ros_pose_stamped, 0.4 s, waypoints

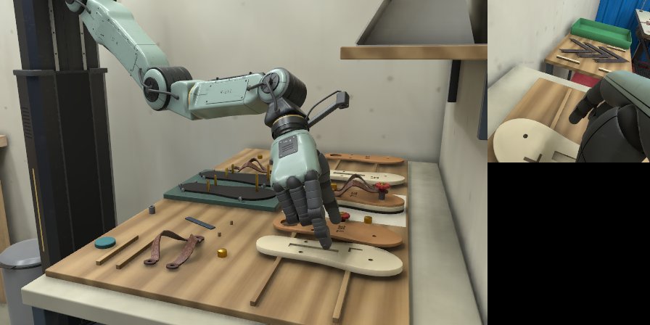R 901 -110 73, 40 14 -91, 35 -94 0, 53, tips 19 7 149, 19 105 150, 8 53 90, -13 48 80. Base. Camera 1212 -689 343, -63 74 -25, 76 65 0
pose: {position: {x: 0.9008, y: -0.1101, z: 0.0730}, orientation: {x: -0.961, y: -0.172, z: -0.212, w: 0.037}}
gripper: {position: 0.0530}
thumb: {thumb_x: 0.0195, thumb_y: 0.0066, thumb_z: 0.1487}
index: {index_x: 0.0192, index_y: 0.1049, index_z: 0.1498}
middle: {middle_x: 0.0083, middle_y: 0.0527, middle_z: 0.0896}
ring: {ring_x: -0.0134, ring_y: 0.0483, ring_z: 0.0797}
base: {forward: 0.0000, left: 0.0000, turn_left: 0.000}

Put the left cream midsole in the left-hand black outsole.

pose: {position: {x: 0.8997, y: -0.1085, z: 0.0379}, orientation: {x: -0.961, y: -0.171, z: -0.215, w: 0.039}}
gripper: {position: 0.0534}
thumb: {thumb_x: 0.0188, thumb_y: 0.0068, thumb_z: 0.1487}
index: {index_x: 0.0193, index_y: 0.1050, index_z: 0.1497}
middle: {middle_x: 0.0083, middle_y: 0.0527, middle_z: 0.0897}
ring: {ring_x: -0.0134, ring_y: 0.0483, ring_z: 0.0798}
